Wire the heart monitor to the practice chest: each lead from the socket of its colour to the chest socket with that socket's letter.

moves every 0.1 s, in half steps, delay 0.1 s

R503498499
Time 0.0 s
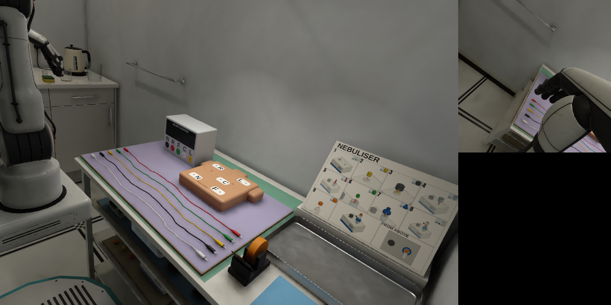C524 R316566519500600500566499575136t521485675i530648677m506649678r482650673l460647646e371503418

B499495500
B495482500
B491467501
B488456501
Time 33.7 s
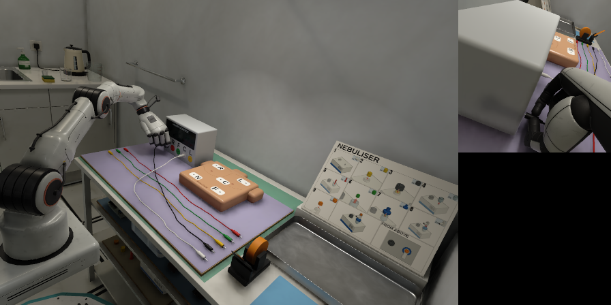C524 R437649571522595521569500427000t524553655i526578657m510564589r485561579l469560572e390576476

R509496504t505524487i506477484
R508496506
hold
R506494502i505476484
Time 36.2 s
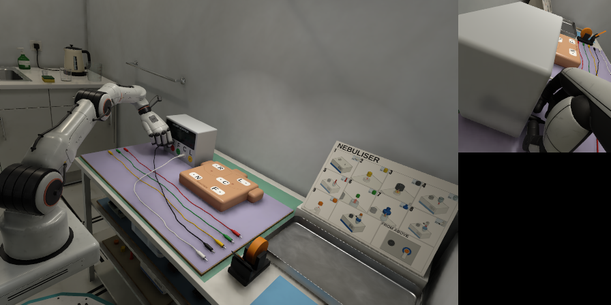C524 R439649573523595522569500428006t524547654i525587657m509561600r486558586l468558578e391578477

R494476489m500500503r500498505l502497505
R486470481m500500503r500499504
R477474473
R469480465r500501502l500501502
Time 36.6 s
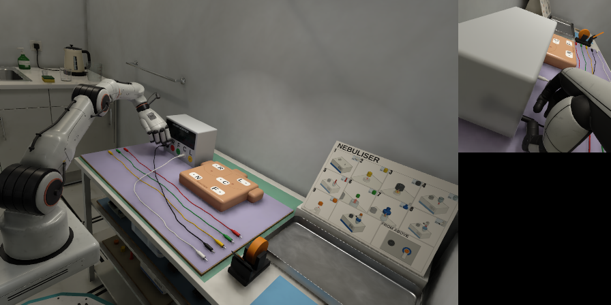C524 R436645570523595522569500428007t525546655i525588657m509561605r486556592l470555583e390574475

R467490460
R471494466
R481496477
R492496488
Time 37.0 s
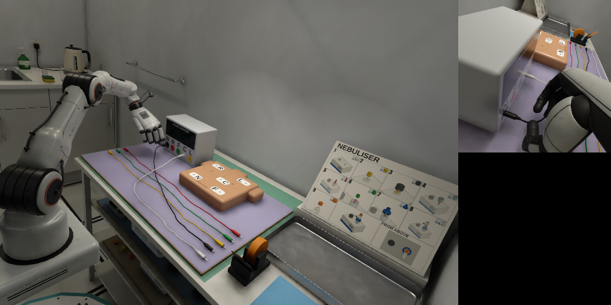C524 R430643564523595522569500428007t525546655i525588657m509561605r486557594l470556585e387564469

hold
hold
hold
R494498493500494500500t500499500
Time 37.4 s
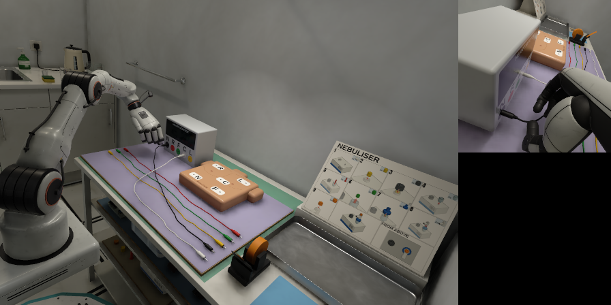C524 R429643563523595522569500428007t525546655i525588657m509561605r486557594l470556585e387563468

R487500490500486500500
R476500486501480498500
R468500483499474497500
R465498479499468497500
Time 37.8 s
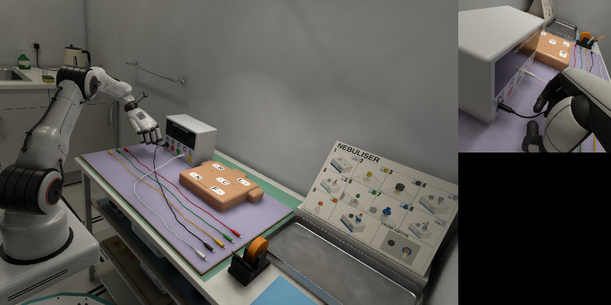C524 R425643561521595524577499436007t525546655i525588657m509561605r486557594l470556585e385558464

R463500478501464498500
R460500477501462498500
R460500477501462498500
R461500480501464498500
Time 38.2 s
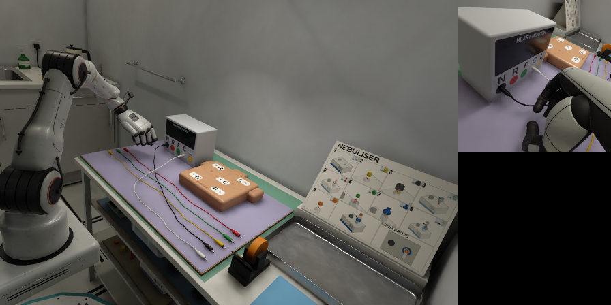C524 R416644557515594529592498460007t525546655i525588657m509561605r486557594l470556585e382547454

R461502480499464497500
R461502480499464497500
R462500478501464498500
R462500478501464498500
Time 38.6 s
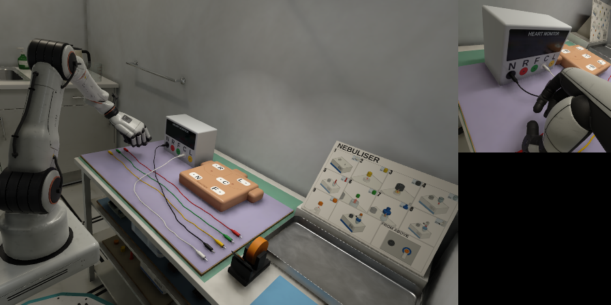C524 R407645554509594532599495487008t525546655i525588657m509561605r486557594l470556585e380540443

R463500480501462498500
R463502480501462498500
R463502480501464498500
R461502480499464497500
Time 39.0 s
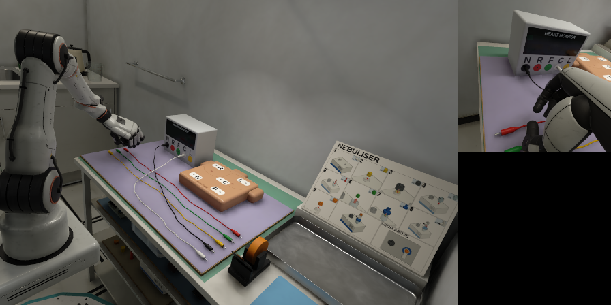C524 R398646550501594534598493516008t525546655i525588657m509561605r486557594l470556585e380534433

R463502480498464499500
R463504480500462500500
R463504480501462498500
R463504480501464498500
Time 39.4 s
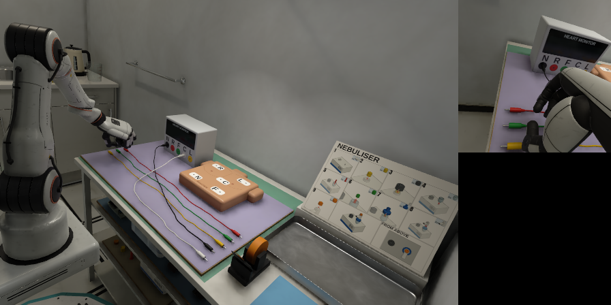C524 R389647546494594532590491543008t525546655i525588657m509561605r486557594l470556585e381531425

R462506482501464498500
R466508484500466500500
R473508487500472500500
R482506491500480500500
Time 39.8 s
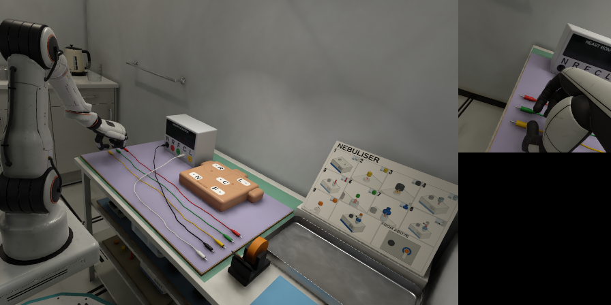C524 R381649542487595530576490565008t525546655i525588657m509561605r486557594l470556585e382529419

R490506494500486500500
R497506497
hold
hold
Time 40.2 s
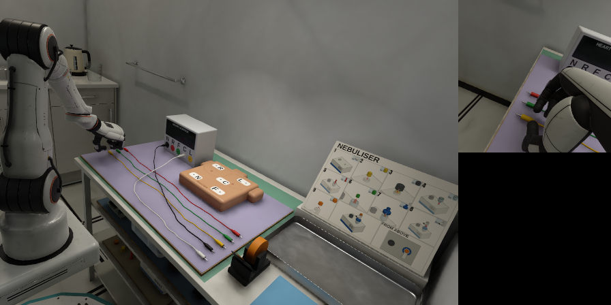C524 R378650541485595528570490571008t525546655i525588657m509561605r486557594l470556585e382529417

hold
R505506509500498500500
R509516519
R508524516
R504524506502498501500
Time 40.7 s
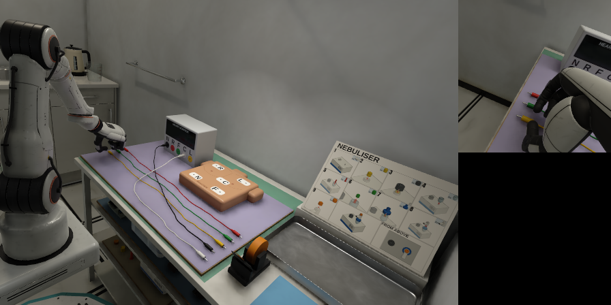C524 R379652544485595528569490572008t525546655i525588657m509561605r486557594l470556585e382530420

R502520501
R501516498
R501514498
R501510498
